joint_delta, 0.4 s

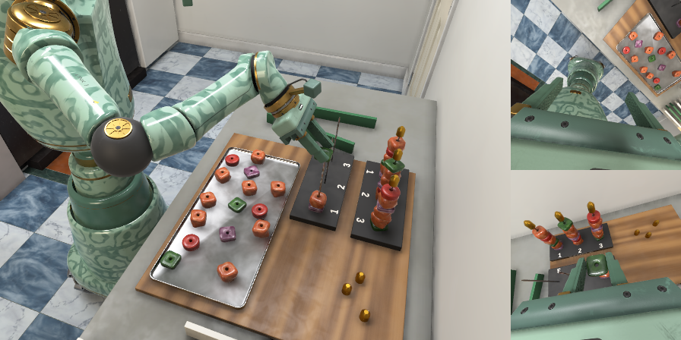R joints 69 62 -64 105 64 -94 -79, 584 -417 1023, 61 -35 -71, -50 -86 -1, 35. L joints 132 1 -87 88 164 -115 127, 342 -67 1237, 0 0 -100, 0 -100 0, 110. Torso joints 346. Base. Camera 340 -984 1539, 12 71 -69, 98 -17 0

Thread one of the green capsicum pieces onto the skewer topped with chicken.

R500503502492496515483499 B500500500
